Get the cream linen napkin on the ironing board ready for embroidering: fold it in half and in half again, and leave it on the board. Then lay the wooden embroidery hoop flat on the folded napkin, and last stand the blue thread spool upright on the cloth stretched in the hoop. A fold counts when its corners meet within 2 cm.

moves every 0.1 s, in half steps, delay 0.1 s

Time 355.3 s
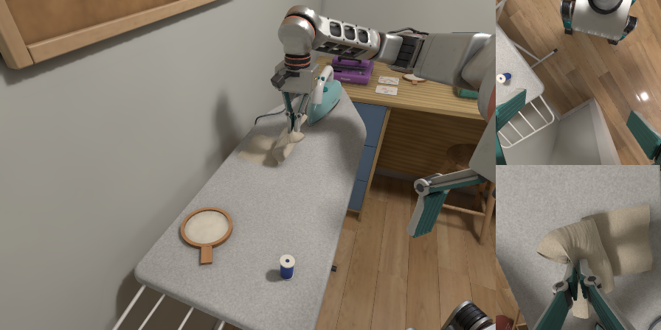C538 R529612437500600500410500543004e606570461 L552568287500600500537500407144e589514212

R574572458501500504500
R556574468501500504500e568558479
R539566479501500504500e552550479
R526554484
R514532492
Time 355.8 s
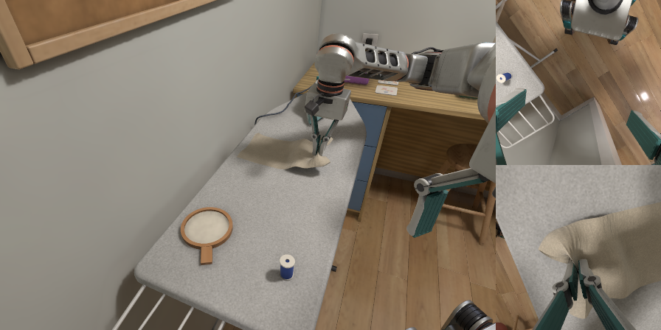C538 R545626428495600502410495543004e623582458 L552568287500600500537500407144e589514212

R505514496
R502504499
hold
hold
hold
R491482505499500498500
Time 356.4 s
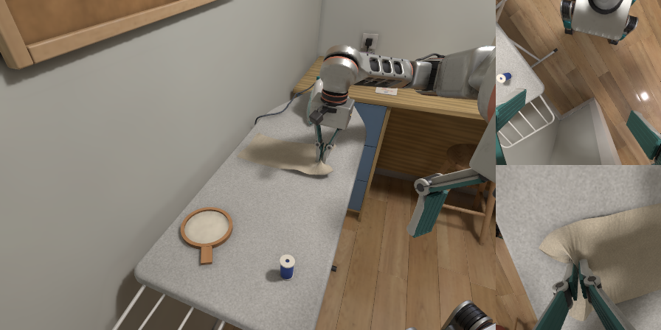C538 R546630427495600502410495543004e625585457 L552568287500600500537500407144e589514212

R482464509499500496500
R465444520497500493500
R448434528495500491500
R430438538494502487500
R417450544494500487500
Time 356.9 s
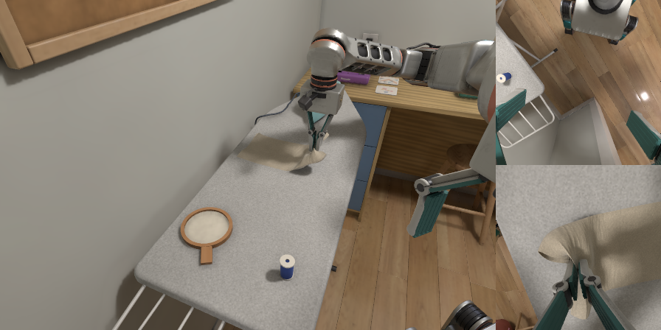C538 R540620431500600500410500543004e618579460 L552568287500600500537500407144e589514212

R412472547494500487500
R417490546494500487500
R433504538495500491500
R449508528498500494500
R471506518
